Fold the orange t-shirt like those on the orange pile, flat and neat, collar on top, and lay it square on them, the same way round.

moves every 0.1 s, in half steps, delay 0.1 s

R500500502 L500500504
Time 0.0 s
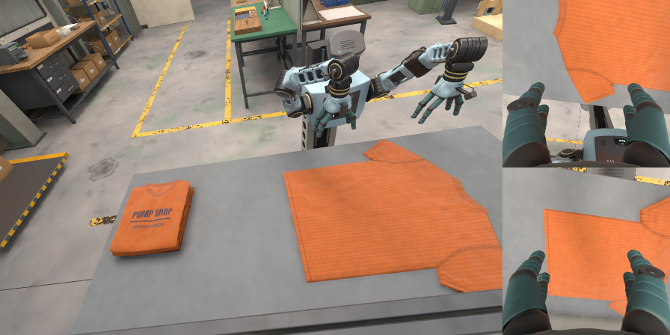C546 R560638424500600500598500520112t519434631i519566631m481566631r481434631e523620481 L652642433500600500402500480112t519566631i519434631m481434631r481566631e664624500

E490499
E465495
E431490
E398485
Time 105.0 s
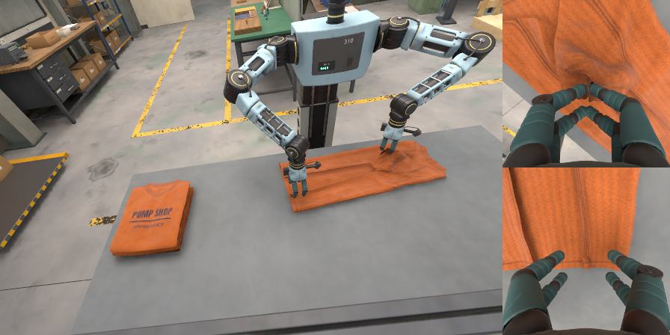C546 R524695405500600500511500401059t519462631i519538631m481538631r481463631e476600450 L628691444500600500445500416000t518510628i519494627m481495627r481505627e691607476

L509430459
L508430451
L509432445
L509436439
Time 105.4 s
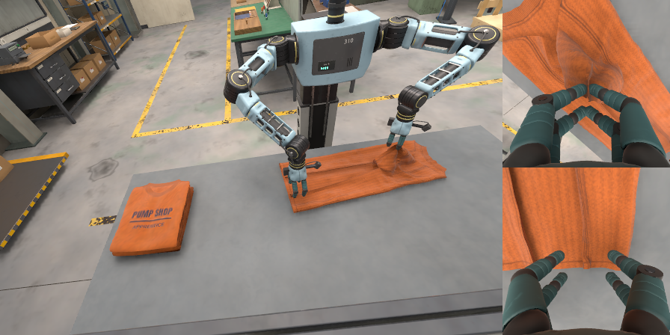C546 R524695405500600500511500401059t519462631i519538631m481538631r481463631e476600450 L630678436500600500445500416000t518510628i519494627m481495627r481505627e692601475

L510440433
L512446429
L512452425
L511460423
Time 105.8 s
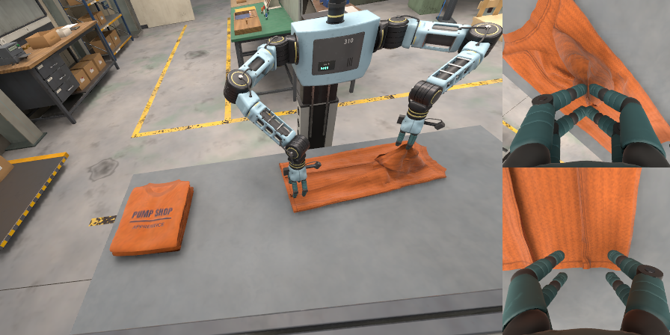C546 R524695405500600500511500401059t519462631i519538631m481538631r481463631e476600450 L631669425500600500445500416000t518510628i519494627m481495627r481505627e690598472

L511468423
L511474423
L512480427
L512486429
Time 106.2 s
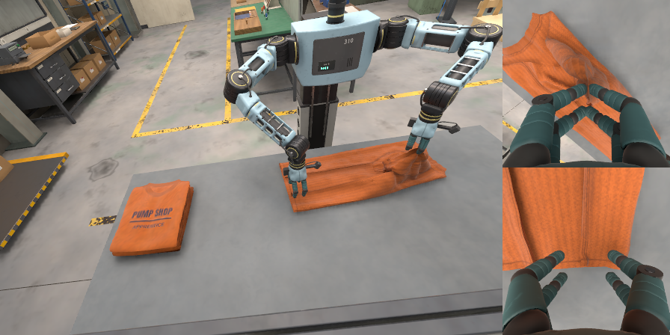C546 R524695405500600500511500401059t519462631i519538631m481538631r481463631e476600450 L633664412500600501445501416000t518510628i519494627m481495627r481505627e685597466

L510492433
L509498439
L507500445
L506502453e472496474
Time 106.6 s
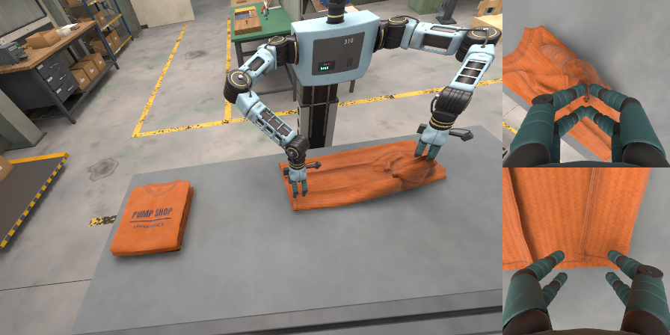C546 R524695405500600500511500401059t519462631i519538631m481538631r481463631e476600450 L635664401500600501445501416000t518510628i519494627m481495627r481505627e680597461

L505500469
L503500486
hold
hold
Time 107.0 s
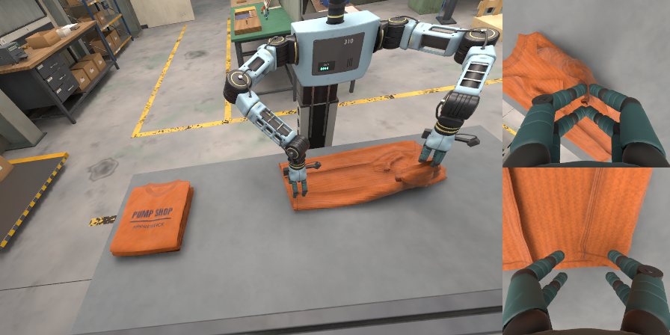C546 R524695405500600500511500401059t519462631i519538631m481538631r481463631e476600450 L636664397500600500445500416000t518510628i519494627m481495627r481505627e678596459

hold
hold
hold
L500498502
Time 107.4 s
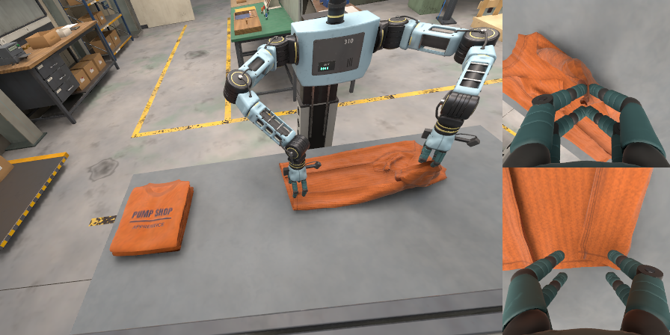C546 R524695405500600500511500401059t519462631i519538631m481538631r481463631e476600450 L636664397500600500445500416000t518510628i519494627m481495627r481505627e678596459

hold
hold
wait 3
L497500494
L493502485
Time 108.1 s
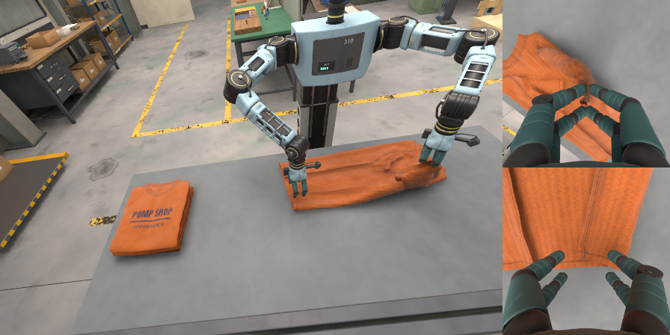C546 R524695405500600500511500401059t519462631i519538631m481538631r481463631e476600450 L636664396500600500445500416000t518510628i519494627m481495627r481505627e678596459

L490506473
L489508463
L490510457
L492512453
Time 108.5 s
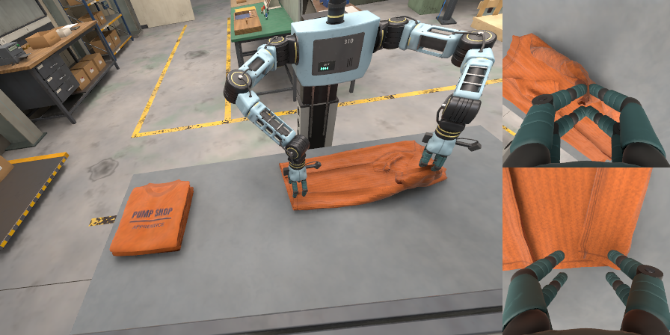C546 R524695405500600500511500401059t519462631i519538631m481538631r481463631e476600450 L634665391500600501445501416000t518510628i519494627m481495627r481505627e673597456

L492516453
L496518452498502500500
L498518456
L501514464
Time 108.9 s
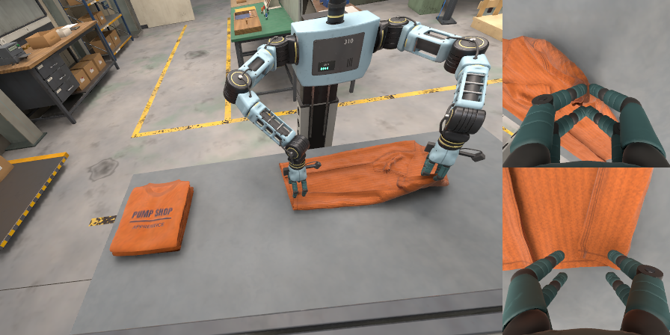C546 R524695405500600500511500401059t519462631i519538631m481538631r481463631e476600450 L633668384500600501445501416000t518510628i519494627m481495627r481505627e667599452

L499502490
L499490516
L497478540
L499474556
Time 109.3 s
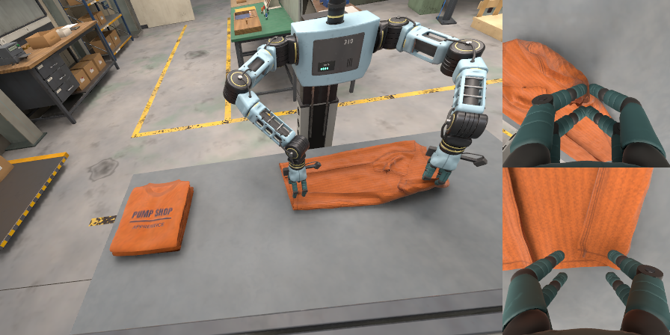C546 R524695404500600500511500401059t519462631i519538631m481538631r481463631e476600450 L633668382500600500445500417000t518510628i519494627m481495627r481505627e664600450

L498474566
L496476575
L495480581
L495482587
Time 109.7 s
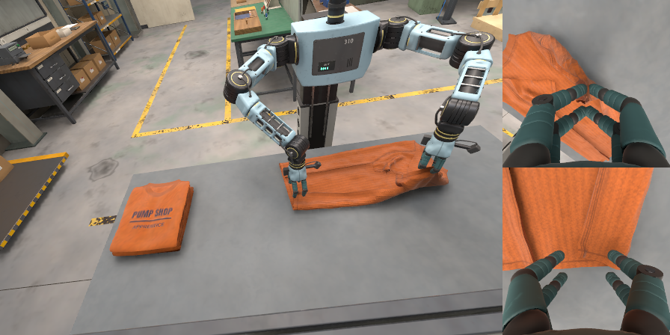C546 R524695405500600500511500401059t519462631i519538631m481538631r481463631e476600450 L632664393500600499445499417000t518510628i519494627m481495627r481505627e675597457

L496490593
L496496597
L496506597
L496514597
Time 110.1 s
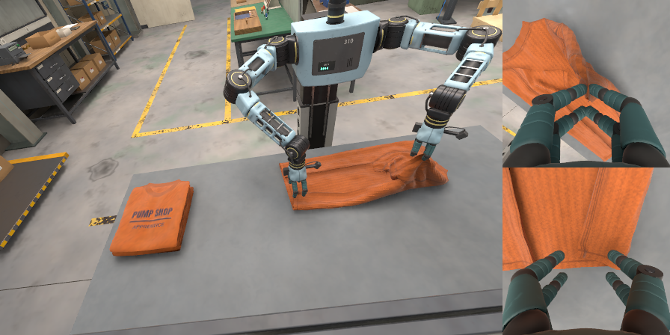C546 R524695405500600500511500401059t519462631i519538631m481538631r481463631e476600450 L631663408500600499445499417000t518510628i519494627m481495627r481505627e683596464

L494522597
L494528595e531502535
Re506496496 L496534589
L497540583
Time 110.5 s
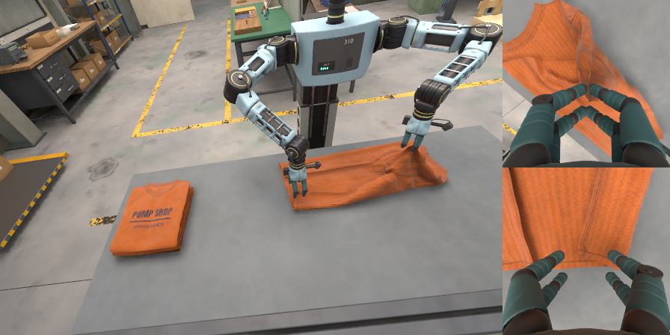C546 R524695405500600500511500401059t519462631i519538631m481538631r481463631e476601450 L631667421500600499445499417000t518510628i519494627m481495627r481505627e688597469

L497544577
L496548569
L497548560
L496548552
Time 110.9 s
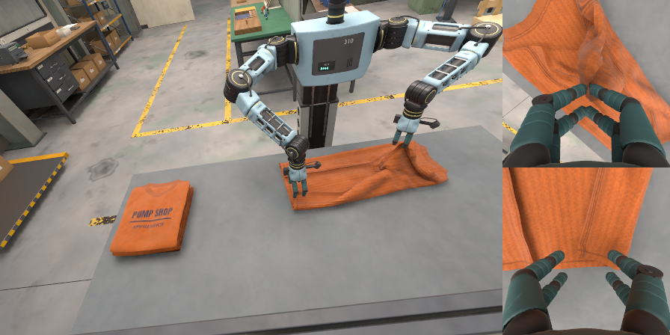C546 R524695405500600500511500401059t519462631i519538631m481538631r481463631e476600450 L630675434500600499445499417000t518510628i519494627m481495627r481505627e692599475

L498544546
L497540538
L500526526
L499514514
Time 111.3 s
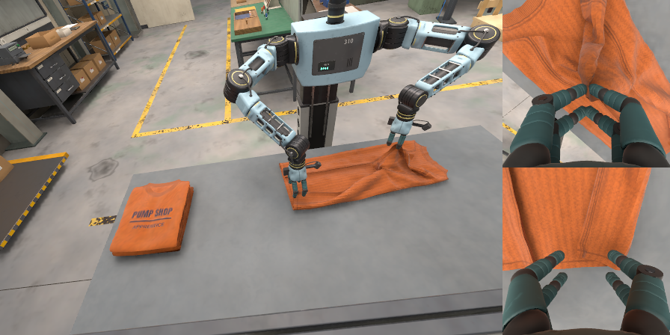C546 R524695405500600500511500401059t519462631i519538631m481538631r481463631e476600450 L630682440500600500445500417000t518510628i519494627m481495627r481505627e693602477

hold
hold
hold
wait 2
L504502504506500496500
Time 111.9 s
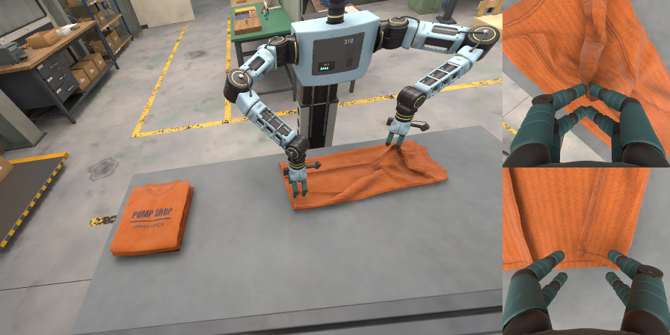C546 R524695405500600500511500401059t519462631i519538631m481538631r481463631e477600450 L630682441500600500445500417000t518510628i519494627m481495627r481505627e693602477

L511504507513500491500
L515506509519500486500
L517508511523500484500
L519510512527500482500
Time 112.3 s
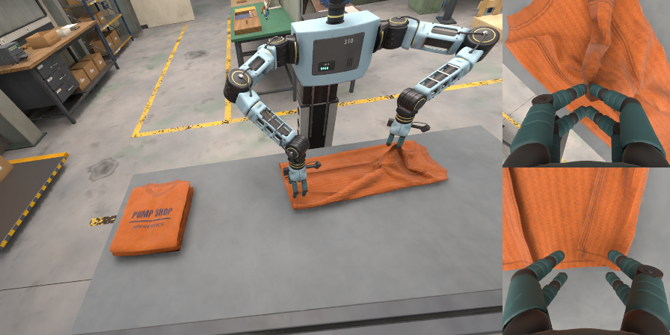C546 R524695405500600500511500401059t519462631i519538631m481538631r481463631e477600450 L632683442506599509445510417000t518510628i519494627m481495627r481505627e691602474

L519512514529500481500
L519514514529500481500
L519514514529500481500
L519516514529500481500
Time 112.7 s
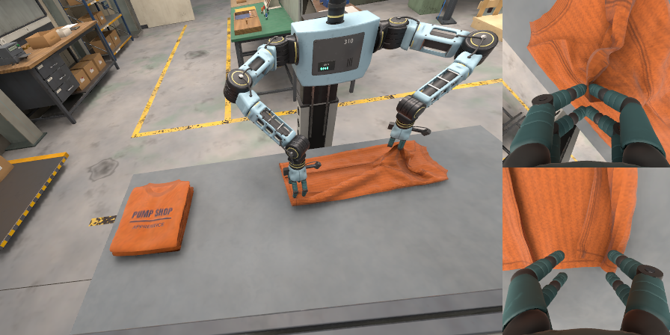C546 R524695405500600500511500401059t519462631i519538631m481538631r481463631e476600450 L635686444516596524447529420000t518510628i519494627m481495627r481505627e687604469

L517518515527500482500
L515520515525500482500
L513522513521500484500t500482491
L509522511517500487500
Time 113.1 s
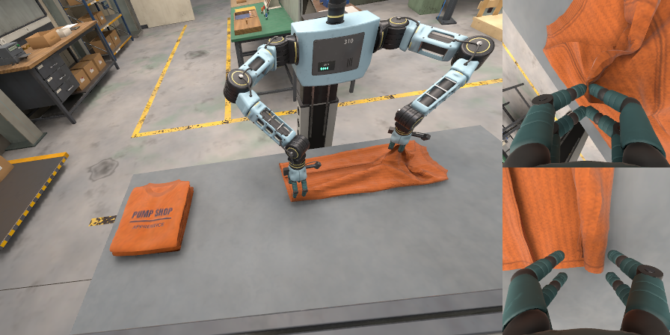C546 R524695405500600500511500401059t519462631i519538631m481538631r481463631e476600450 L638689447525589538451545426000t518510628i519494627m481495627r481505627e682606464

L505524512513500491500
L501524510
L497524508504500498500
L495524506498500500500
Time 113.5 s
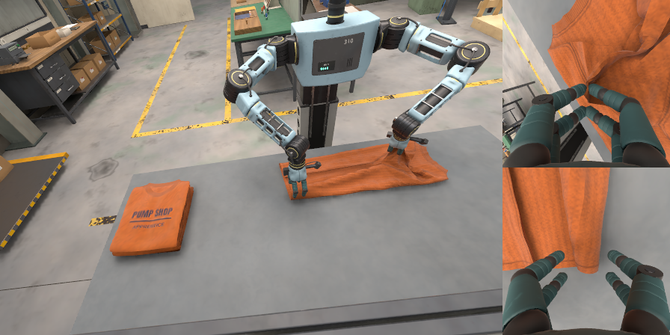C546 R524695405500600500511500401059t519462631i519538631m481538631r481463631e476600450 L639693448529585543453552429000t518509628i519493628m481495627r481505627e679609462

L491524507494500504500
L490522505489500507500
L488522505485500509500
L486520505481500512500r500475484
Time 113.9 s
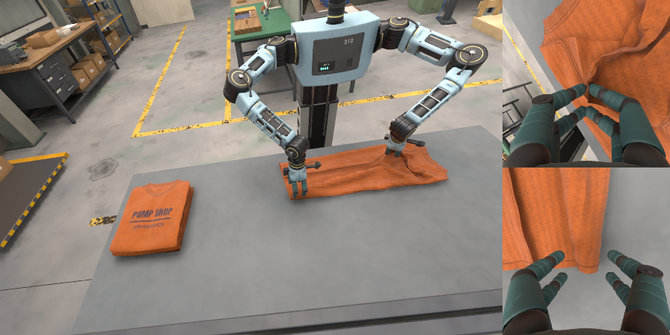C546 R524695405500600500511500401059t519462631i519538631m481538631r481463631e476600450 L637697449526588539451547426000t518509628i519493627m481495627r481505627e679610462

L486518505479500514500
L486516505477500516500
L486516503477500516500
L486516503477500516500
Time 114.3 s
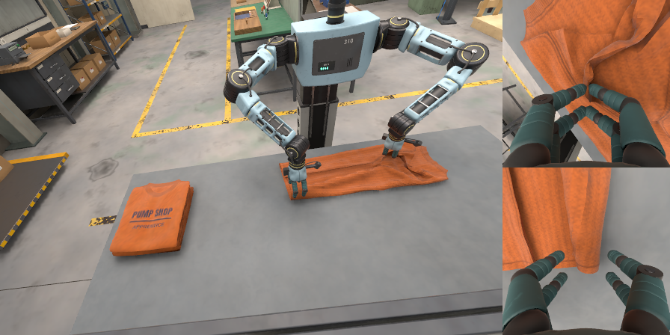C546 R524695405500600500511500401059t519462631i519538631m481538631r481463631e476600450 L635700449519594528448534422000t518509629i519494627m481495627r481505628e683611466

L486514503477500514500
L488512503479500514500m500525484
L490510503483500512500t500481490
L492508503489500509500
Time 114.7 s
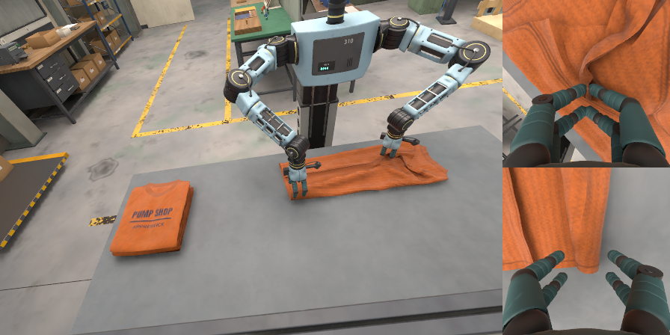C546 R524695405500600500511500401059t519462631i519538631m481538631r481463631e476600450 L633702449512598517446521418000t518510629i519494627m481495627r481505628e686611469

L496504502r500475483
hold
hold
R498492502 L500482500496500500500e504484500
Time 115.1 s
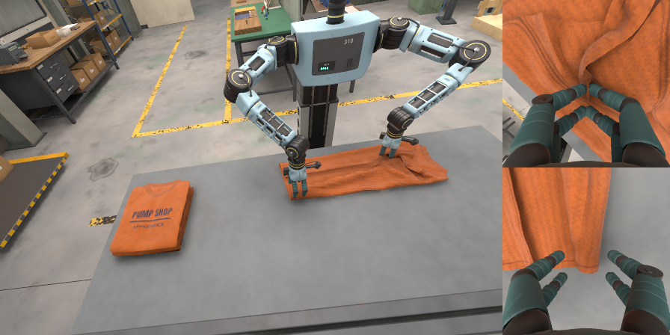C546 R524695405500600500511500401059t519462631i519538631m481538631r481463631e476600450 L632703449510598515446518418000t518509629i519494627m481495628r481505628e686611470

R496486500 L500466496496500502500e510478505
R494480501 L499446492494500503500
R494476501 L501436488494500504500
R494472501 L502428482494500504500
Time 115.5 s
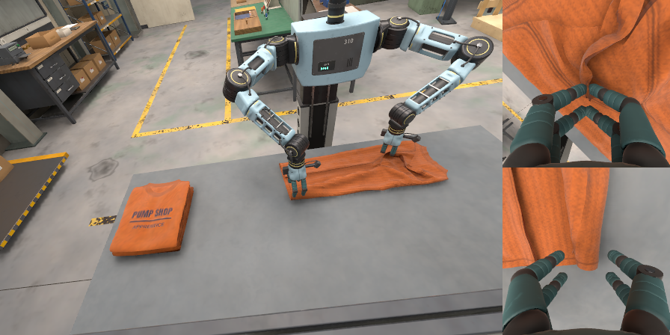C546 R523693404500600500511500401059t519462631i519538631m481538631r481463631e475599451 L632696447508599512445515418000t518509629i519494627m481495628r481505628e689607472

R494468499 L504424474494500504500
R492468499 L503422466494500503500
R492466499 L504420455494500503500i500526484
R492466499 L504420448494500503500
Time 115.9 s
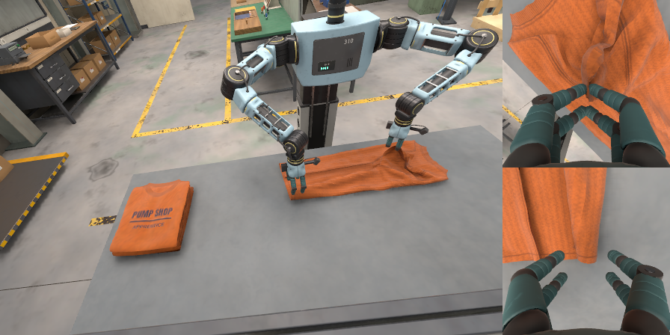C546 R522688404500600500511500401059t519462631i519538631m481538631r481463631e474597452 L633683442506599508445510417000t518510629i519494627m481495628r481505628e691602474

R492464499 L505424441494500504500
R492464499 L506430435
R492464499 L506436429494500504500
R492464499 L506444427494500504500e486478479
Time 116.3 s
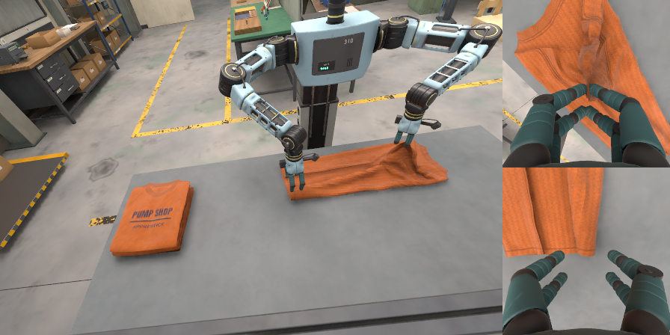C546 R521682403500600499511499401059t519462631i519538631m481538631r481463631e472595453 L633672431504600506445507417000t518510629i519494628m481495628r481505628e691598473

R492466499 L506454427494500504500e486478477
R492468499 L508462427494500503500
R492472499 L506470431492500503500
R494476499 L507476437492500503500
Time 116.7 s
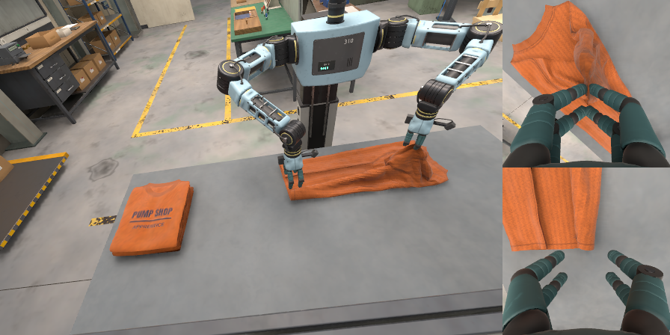C546 R519677403500600499511499401059t519462631i519538631m481538631r481463631e470593455 L635665419502600503445504417000t518510629i519494628m481495628r481505628e688595469

R496480500 L506482449492500505500
R498484502 L505488465
L503494484
hold
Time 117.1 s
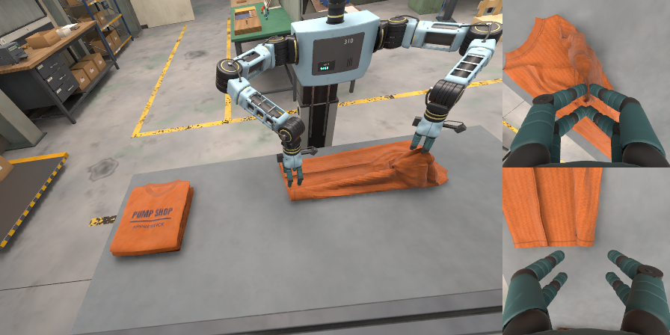C546 R519674403500600500511500401059t519462631i519538631m481538631r481463631e470592455 L635663412500600500445500417000t518510629i519494628m481495628r481505628e686595468

hold
hold
hold
hold
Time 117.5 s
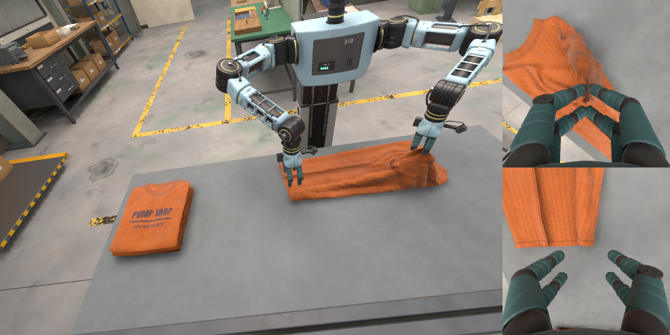C546 R519674403500600500511500401059t519462631i519538631m481538631r481463631e470592455 L635663412500600500445500417000t518510629i519494628m481495628r481505628e686595468

hold
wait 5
B504500500
B514500500
B527500500
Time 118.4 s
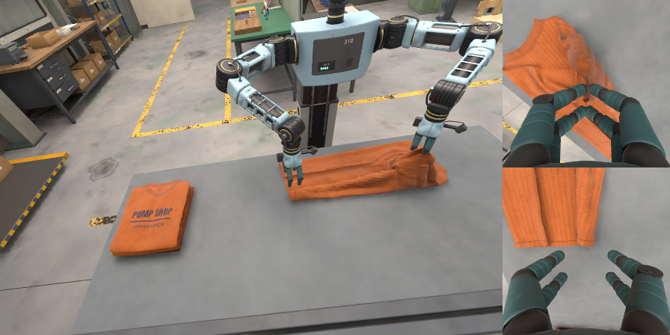C546 R519674402500600499511499401059t519462631i519538631m481538631r481463631e470592453 L635663411500600500445500417000t518510629i519494628m481495628r481505628e687595466

B538500500
B544500501
B545500501
B542500500
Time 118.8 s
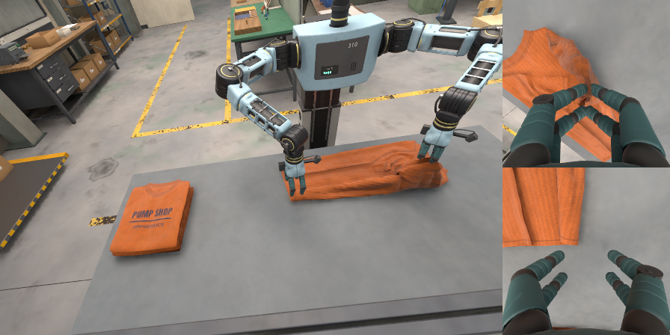C546 R520674385500600500511500401059t519462631i519538631m481538631r481463631e471592436 L636663395500600500445500416000t518510629i519494628m481495628r481505628e687595449

B534500500
B522500500
B509500500
hold
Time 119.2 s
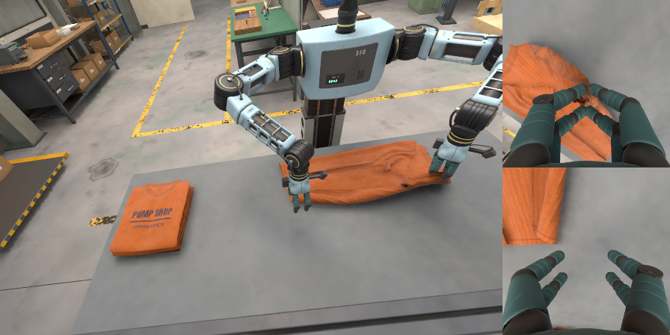C546 R521674373500600500511500401059t519462631i519538631m481538631r481463631e471592426 L637663382500600500445500416000t518510629i519494628m481495628r481505628e689595439

hold
hold
L500502496
hold
